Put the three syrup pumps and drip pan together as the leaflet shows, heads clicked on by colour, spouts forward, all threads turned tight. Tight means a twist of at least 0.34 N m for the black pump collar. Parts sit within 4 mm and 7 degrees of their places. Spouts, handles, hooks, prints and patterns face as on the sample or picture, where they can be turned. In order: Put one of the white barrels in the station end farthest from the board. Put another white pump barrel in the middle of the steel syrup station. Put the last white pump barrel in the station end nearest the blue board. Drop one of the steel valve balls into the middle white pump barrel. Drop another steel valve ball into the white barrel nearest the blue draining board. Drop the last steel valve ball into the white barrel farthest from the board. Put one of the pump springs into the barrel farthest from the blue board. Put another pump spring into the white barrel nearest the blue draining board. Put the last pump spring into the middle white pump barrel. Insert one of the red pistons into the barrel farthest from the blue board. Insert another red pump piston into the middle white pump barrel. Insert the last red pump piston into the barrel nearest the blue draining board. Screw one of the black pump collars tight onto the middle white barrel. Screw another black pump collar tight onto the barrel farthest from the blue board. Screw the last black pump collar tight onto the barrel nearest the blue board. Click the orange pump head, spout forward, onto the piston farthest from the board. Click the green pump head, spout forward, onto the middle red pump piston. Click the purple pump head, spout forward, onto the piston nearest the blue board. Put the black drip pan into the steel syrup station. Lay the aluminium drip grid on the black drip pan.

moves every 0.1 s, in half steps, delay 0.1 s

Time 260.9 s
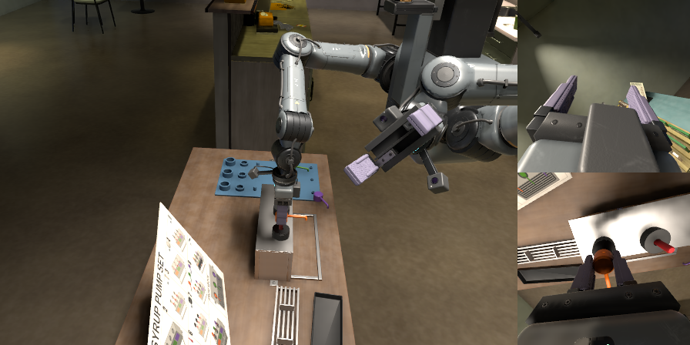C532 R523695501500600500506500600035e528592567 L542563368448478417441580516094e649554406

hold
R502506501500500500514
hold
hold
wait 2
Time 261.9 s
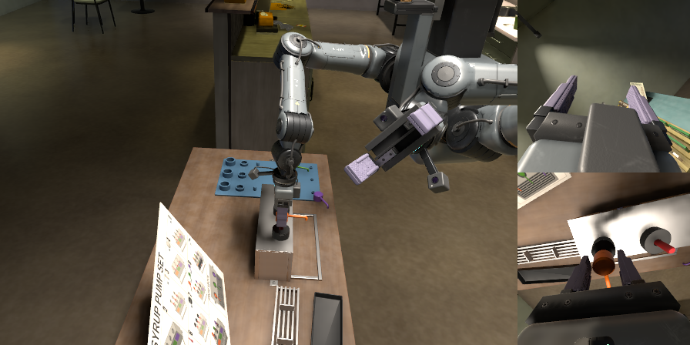C532 R524695501500600500506500600049e528592567 L542563368448478417441580516094e649554406

R500470500
R500456500
R498450499
R500452500
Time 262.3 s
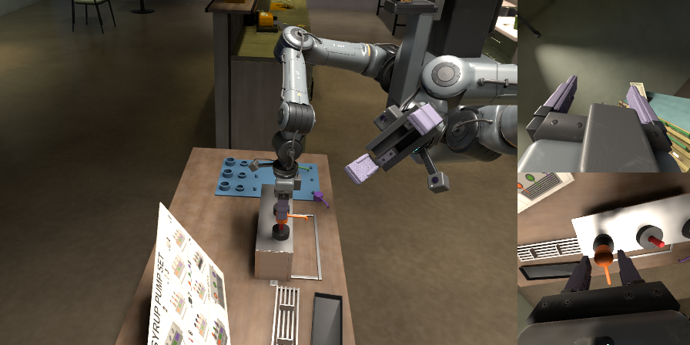C532 R523686501500600500506500600049e529587569 L542563368448478417441580516094e649554406

R500464500
R500480500
R500490500
hold
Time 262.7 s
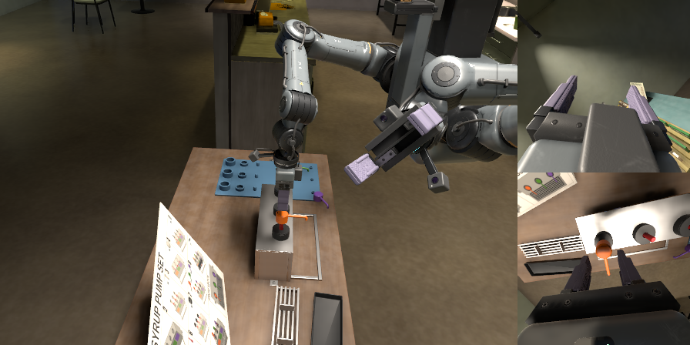C532 R524680501500600500506500600049e529583570 L542563368448478417441580516094e649554406

hold
hold
B499499496
B496497485
B491494469
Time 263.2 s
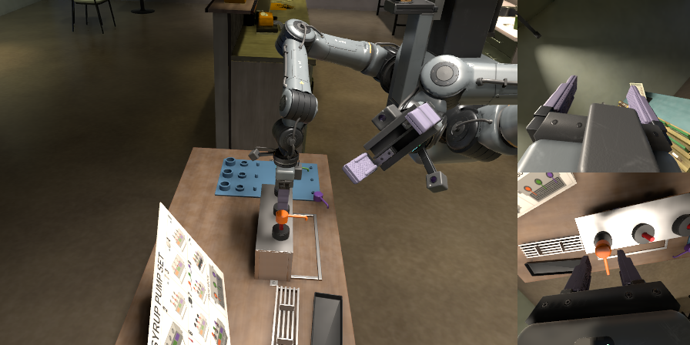C532 R523680503500600500508500600049e531583572 L540563370447478418442580517094e647554407

B487492454
B483491443
B481490435
B480489432
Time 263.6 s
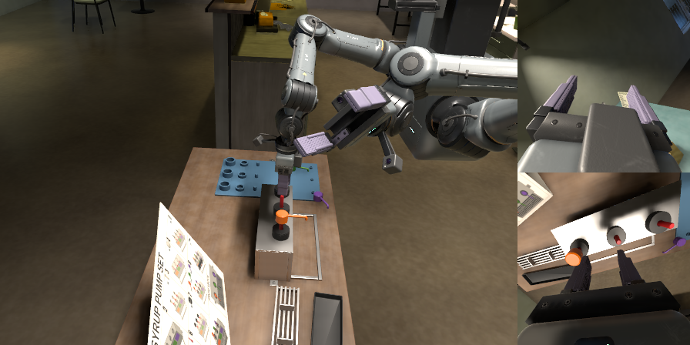C532 R526680523500600500522500598049e540583587 L523563388436478426445580525094e637554409

B481489433
B482490439
B485492447
B488494460
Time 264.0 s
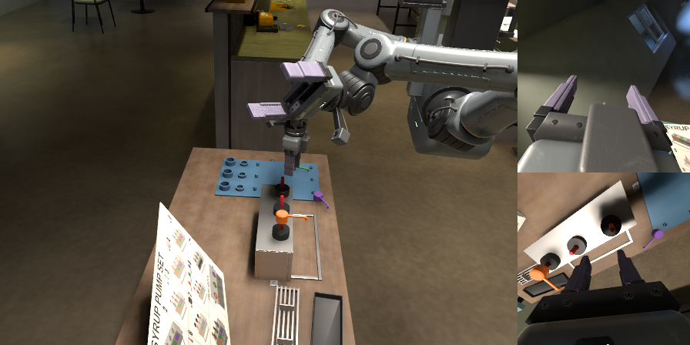C532 R534680549500600500540500591049e561583609 L505563417423478440451580535094e619554415

B493496475
hold
hold
hold
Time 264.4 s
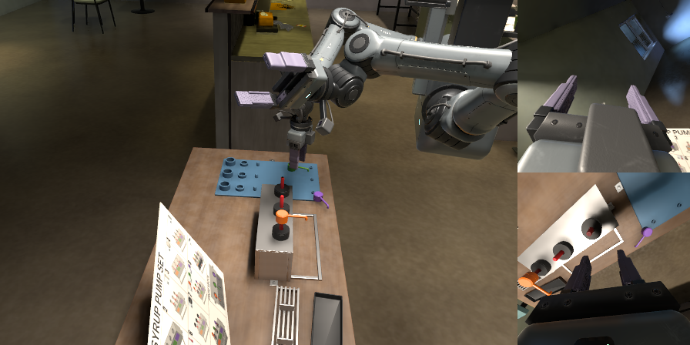C532 R537680556500600500546500589049e571583617 L500563427419478446453580538094e613554419

hold
hold
hold
hold
R502504508500500500505
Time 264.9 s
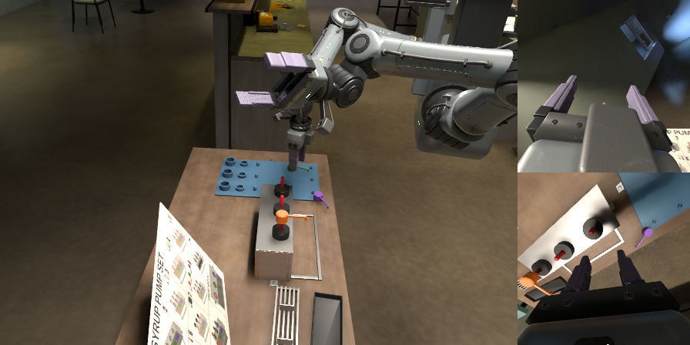C532 R537680556500600500546500589049e570583617 L500563427419478446453580538094e613554418

R502510520
R502520539500498500500
R504530554500496500500
R504540573500496500500
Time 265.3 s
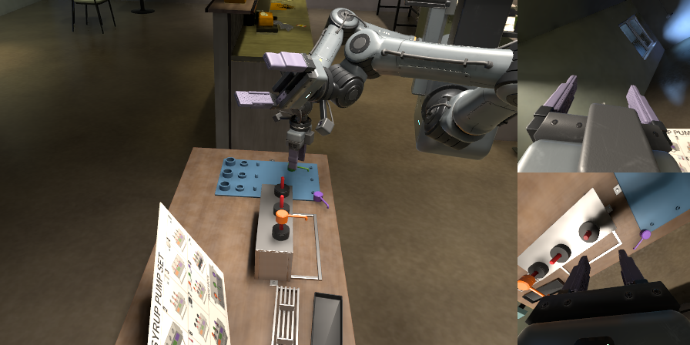C532 R538683561500600500545500589054e571584620 L500563427419478446453580538094e613554418

R506546586500496500500
R506548593500494500500
R505548592500494500500e521516562
R506550593500496500500e523518559
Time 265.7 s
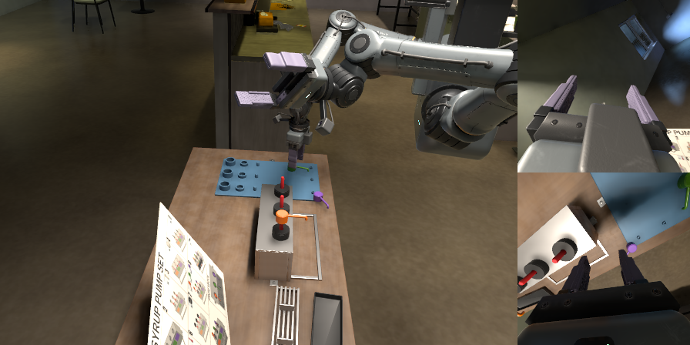C532 R539694581500600500541500591054e575590638 L500563427419478446453580538094e613554418

R505550592500496500500e526516558
R506550593500494500500
R506548593500494500500
R506548593500496500500e530534554
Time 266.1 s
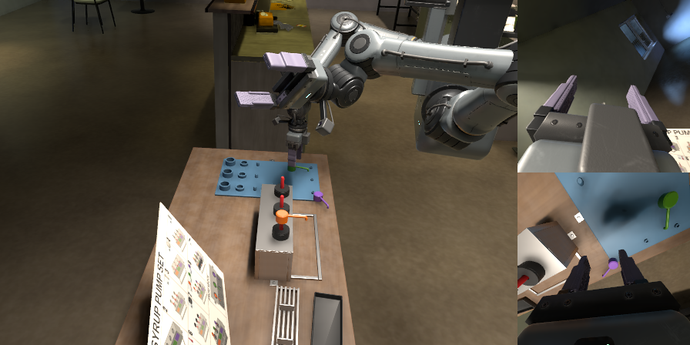C532 R540703599500600500538500592054e579593647 L500563427419478446453580538094e613554418

R505550592500496500500e534542556
R505550592500494500500e536544552
R506548593502494501500e537546546
R507548591502496501500e535538543
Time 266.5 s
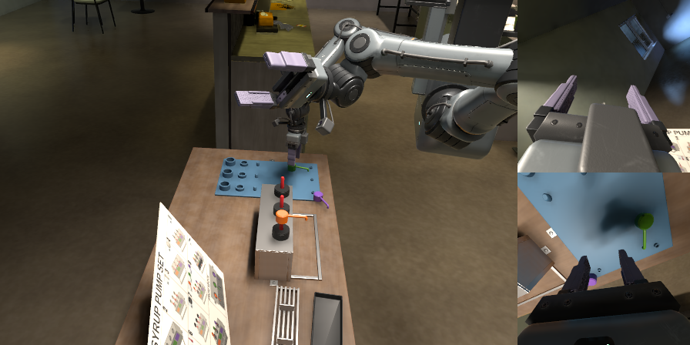C532 R541714620500600499535500594054e587601659 L500563427419478446453580538094e613553418

R505546588500496500500e533540534
R503540575500496500500e528536527
R504532559e522522518
R500520538e507508507
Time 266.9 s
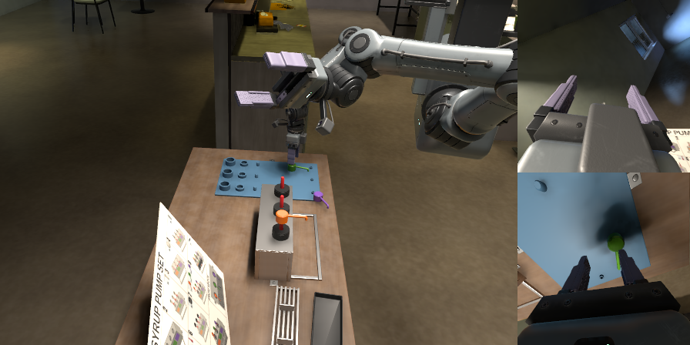C532 R542724639500600500532500595054e594610666 L500563427419478446453580538094e613553418

R501510522500498500500e505500503
R499504509e503502502
hold
hold
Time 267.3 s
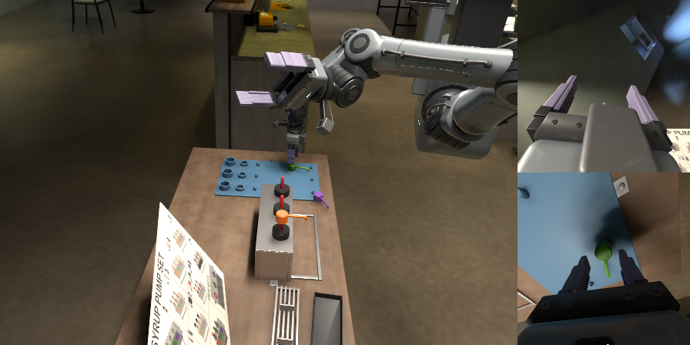C532 R542727645500600500530500595054e595611668 L500563427419478446453580538094e613554419

hold
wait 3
R499500497
hold
R498500499
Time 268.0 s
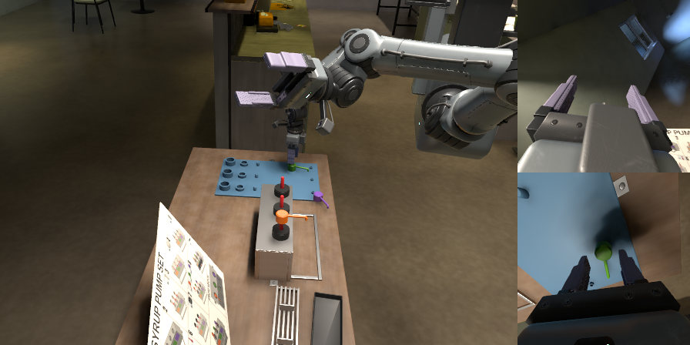C532 R542727644500600500530500595054e595611668 L500563427419478446453580538094e613553418

hold
hold
R498510499
R497522498500502500500
R498534499
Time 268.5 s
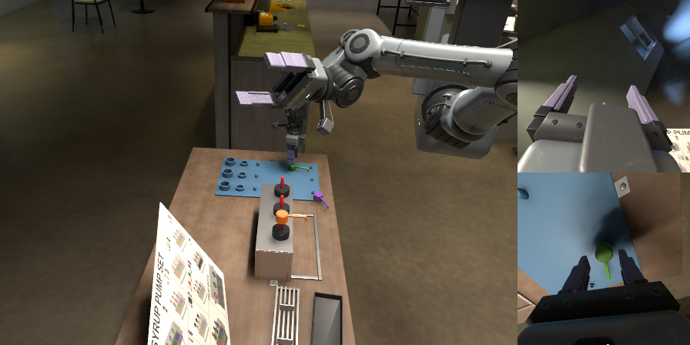C532 R542730644500600500531500595054e594613667 L500563427419478446453580538094e613553418

R500540500
R500536500
R500526500
R500514500
